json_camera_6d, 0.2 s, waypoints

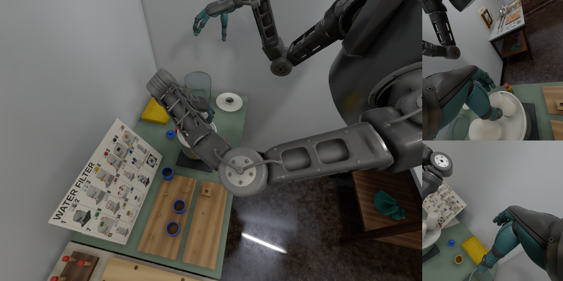R -3 -420 756, -28 58 76, -94 -3 -33, 96, tips 15 -12 123, 21 106 124, 4 106 125, -13 107 122. L -44 -70 736, -2 57 82, -94 26 -21, 52, tips 15 -13 124, 24 -80 125, 6 -81 125, -10 -40 66. Base. Camera 1638, 3 -57 -82
{"right": {"position": [-0.003, -0.420, 0.756], "rotation": [0.165, 0.814, -0.557, -0.945, -0.032, -0.326], "gripper": 0.096, "thumb": [0.015, -0.012, 0.123], "index": [0.021, 0.106, 0.124], "middle": [0.004, 0.106, 0.125], "ring": [-0.013, 0.107, 0.122]}, "left": {"position": [-0.044, -0.070, 0.736], "rotation": [0.331, 0.783, -0.527, -0.943, 0.260, -0.207], "gripper": 0.052, "thumb": [0.015, -0.013, 0.124], "index": [0.024, -0.080, 0.125], "middle": [0.006, -0.081, 0.125], "ring": [-0.010, -0.040, 0.066]}, "base": [0.000, 0.000, 0.000]}

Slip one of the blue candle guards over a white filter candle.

{"right": {"position": [-0.002, -0.419, 0.756], "rotation": [0.164, 0.814, -0.557, -0.945, -0.032, -0.326], "gripper": 0.096, "thumb": [0.015, -0.012, 0.123], "index": [0.021, 0.106, 0.124], "middle": [0.004, 0.106, 0.125], "ring": [-0.013, 0.107, 0.122]}, "left": {"position": [-0.043, -0.075, 0.729], "rotation": [0.345, 0.776, -0.527, -0.938, 0.268, -0.219], "gripper": 0.053, "thumb": [0.015, -0.012, 0.125], "index": [0.023, -0.082, 0.126], "middle": [0.006, -0.081, 0.125], "ring": [-0.010, -0.040, 0.066]}, "base": [0.000, 0.000, 0.000]}
